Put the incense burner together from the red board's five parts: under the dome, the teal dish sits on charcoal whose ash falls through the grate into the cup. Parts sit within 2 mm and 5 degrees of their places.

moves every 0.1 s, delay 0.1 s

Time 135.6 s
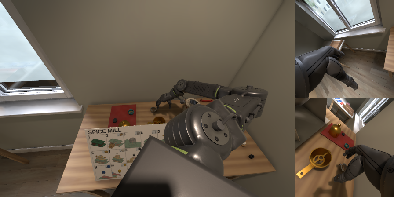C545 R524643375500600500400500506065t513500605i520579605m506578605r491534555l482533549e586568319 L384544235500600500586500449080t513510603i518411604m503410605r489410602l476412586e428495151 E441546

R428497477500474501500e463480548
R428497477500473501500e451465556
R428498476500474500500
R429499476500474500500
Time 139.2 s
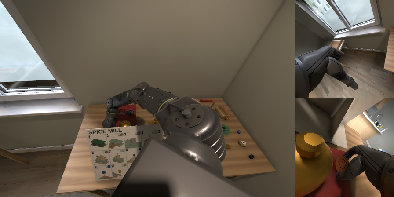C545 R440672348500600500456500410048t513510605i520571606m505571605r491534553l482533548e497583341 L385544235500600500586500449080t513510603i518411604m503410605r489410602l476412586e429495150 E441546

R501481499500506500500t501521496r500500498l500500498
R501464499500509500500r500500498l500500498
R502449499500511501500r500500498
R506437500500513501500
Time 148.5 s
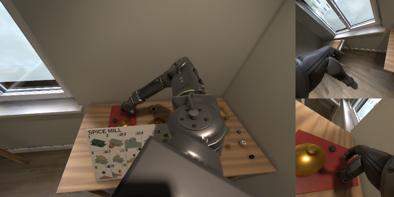C545 R461657373500600499407500538044t512511604i520568606m505567605r492534556l482533550e537561353 L385544235500600500586500449080t513510603i518411604m503410605r489410602l476412586e429495150 E441546

R440517488
R457519491
R475518494
R489512497
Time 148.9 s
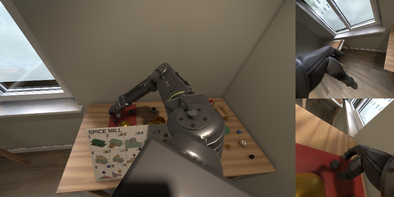C545 R443663370501600500407501536044t512511604i520568606m505567605r492534556l482533550e520567352 L385544235500600500586500449080t513510603i518411604m503410605r489410602l476412586e430495150 E441546

hold
hold
hold
hold
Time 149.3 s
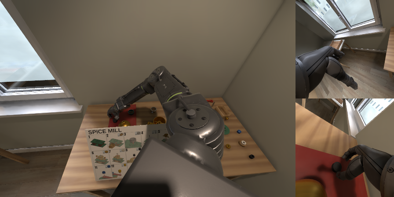C545 R441665370500600500407500536044t512511604i520568606m505567605r492534556l482533550e516570351 L385544235500600500586500449080t513510603i518411604m503410605r489410602l476412586e429495150 E441546

R500507498
R500513498t500503500i500497500m500498500
R501517497t500505500i500495500m500496500
R501517497t500503500i500499500m500499500
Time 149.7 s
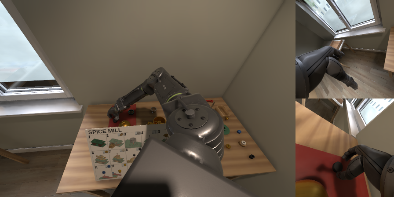C545 R441668369500600500407500536041t512513604i520566606m505566605r492534556l482533550e515571351 L385544235500600500586500449080t513510603i518411604m503410605r489410602l476412586e429495150 E441546

R501512499t501507499i500497499m500497499r500500499l500500499
R501507499t500501500i500498500m500499500r499500500l500500499
Rt500505500i500495500m500497500r500500499
Rt500500501i500499500m500499501r500500501l500500501
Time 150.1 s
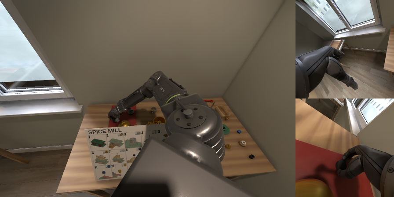C545 R441672369500600500407500536033t513517604i520563605m505563605r492534555l482533550e514575349 L385544235500600500586500449080t513510603i518411604m503410605r489410602l476412586e429495150 E441546

Rt500503501i500495500m500496501
Rt500499500i500495500m500496500
Ri500499500m500495500
Ri500501500m500494500
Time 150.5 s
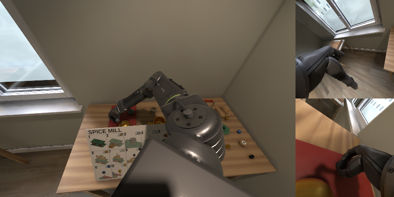C545 R441672369500600500407500536029t512517605i520559606m505559605r492534556l482533550e514575349 L385544235500600500586500449080t513510603i518411604m503410605r489410602l476412586e429495150 E441546

Rm500497500r500500499
Rt500507499i500496499m500499499l500500499
Rt501513498i499493499m500497498r500500497l501500498
R501497499t501516496i499492498m500495497
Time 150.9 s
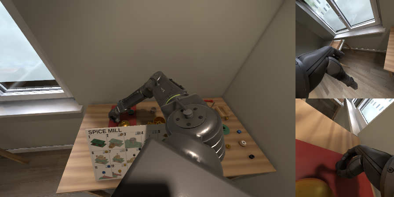C545 R441672369500600500407500536028t513517604i520558605m505558606r492534555l482533550e514575349 L385544235500600500586500449080t513510603i518411604m503410605r489410602l476412586e429495150 E441546

R501490499t501512498i499494499m500495498r500500497l501500498
R502480499t500510498l501500498
R508465500r500500498
R517454502500501500500r500500498l500500498e526464512
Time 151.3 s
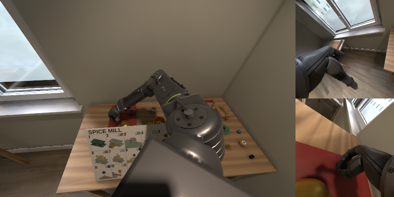C545 R441668369500600500407500536027t512519604i520558605m505558605r492534552l483533547e515573350 L385544235500600500586500449080t513510603i518411604m503410605r489410602l476412586e429495150 E441546

R534452504
R550458506499502500500t501513497i499493498m500494498r500500498l500500498
R564469508499503500500t502514497m500493498r500500498
R571479509499504500500t502515497i499492498l500501498
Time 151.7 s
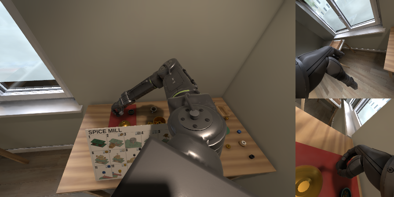C545 R451654372500600501407500537027t512519604i520558605m505558605r492533550l482533545e527563353 L385544235500600500586500449080t513510603i518411604m503410605r489410602l476412586e430495150 E441546

R574485510499505500500r500501498
R576488510499505500500
R576489510500506500500
R575490510500506500500
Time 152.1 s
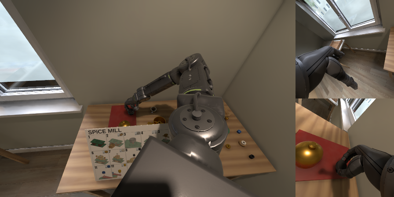C545 R474649375500600500409500542026t513519605i520558605m505558605r492534548l482534544e546556351 L385544235500600500586500449080t513510603i518411604m503410605r489410602l476412586e429495150 E441546

R576490510500507500500t501515496r499501499l500501499
R575489511500507500500
R576489510500507500500
R576489511500507500500
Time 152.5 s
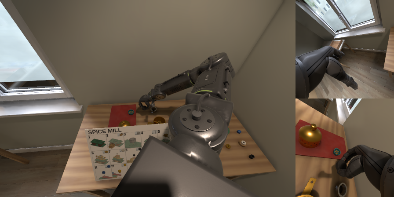C545 R497646379500600500413500548026t513519604i520558605m505558605r491535547l482535543e564552344 L384544235500600500586500449080t513510603i518411604m503410605r489410602l476412586e429495151 E441546

R576488513501507499500t501510498i500495499m500495499r500501500
R576488514501508499500
R575488512500507500500
R575490509499506501500i499494499
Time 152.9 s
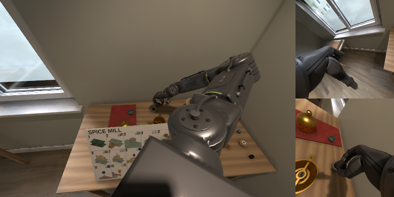C545 R521643384501600501417500556027t513519604i521558605m506558606r491536547l482535543e576548335 L384544235500600500586500449080t513510603i518411604m503410605r489410602l476412586e429495151 E441546

R574490508499506501500
R574491509500506501500
R574490510500505500500t501512497i499493498m499494497
R575490510500505500500t501514497i499492498m499493497
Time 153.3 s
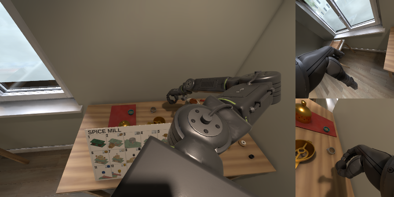C545 R544640388500600500421500561027t513519604i520558606m505558606r491536547l482535543e588554321 L384544235500600500586500449080t513510603i518411604m503410605r489410602l476412586e428495151 E441546

R575490510500504500500t501515497
R575491510500504500500
R571494510
R565499509
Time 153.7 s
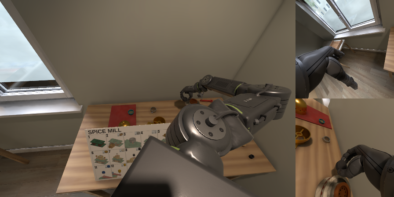C545 R568637392499600500424500565026t512519605i520557605m505557605r491536547l482535543e592561313 L384544235500600500586500449080t513510603i518411604m503410605r489410602l476412586e428495151 E441546

R548506506
R530511504
R514510502
R506506500t501513497i499494498m500495498
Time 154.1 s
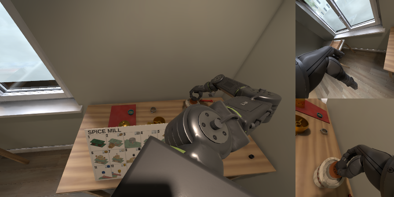C545 R582639394499600500424499565026t512519605i520557605m505557605r491536547l482535543e589566314 L384544235500600500586500449080t513510603i518411604m503410605r489410602l476412586e428495151 E441546

Rt501510498i499495499m501496499
hold
hold
hold
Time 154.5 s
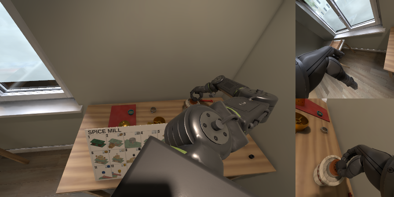C545 R584640394500600500424500565027t512519605i520558605m506558605r491536547l482535543e589568315 L384544235500600500586500449080t513510603i518411604m503410605r489410602l476412586e428495151 E441546

hold
hold
R499499499
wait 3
R500500499
R499502499
R499505500
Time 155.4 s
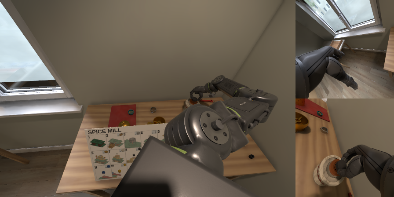C545 R583640394500600500424500565027t512519605i520558605m506558605r491536547l482535543e589568315 L384544235500600500586500449080t513510603i518411604m503410605r489410602l476412586e428495151 E441546

R498506500
R499507500
R499507499
R500507499
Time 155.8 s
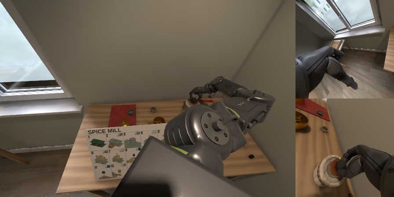C545 R583642395500600500424500565027t512519605i520558605m506558605r491536547l482535543e588569316 L384544235500600500586500449080t513510603i518411604m503410605r489410602l476412586e428495151 E441546

R499506498
R500505498
hold
hold
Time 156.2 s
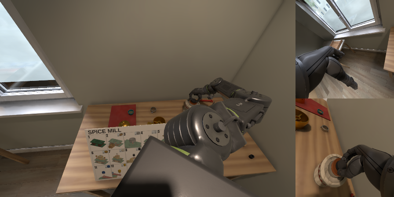C545 R583645395500600500424500565027t512519605i520558605m506558605r491536547l482535543e587571316 L384544235500600500586500449080t513510603i518411604m503410605r489410602l476412586e428495151 E441546

R500500499t502512497i499493498m499494498
Rt502513497i499492498
Rt503515497m499493498
hold
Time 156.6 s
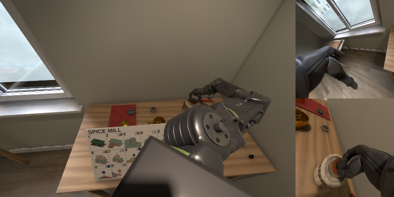C545 R583645395500600500424500565026t513519604i520557605m505558605r491536547l482535543e587571316 L384544235500600500586500449080t513510603i518411604m503410605r489410602l476412586e428495151 E441546

Ri498492498
Rt502515496
hold
hold
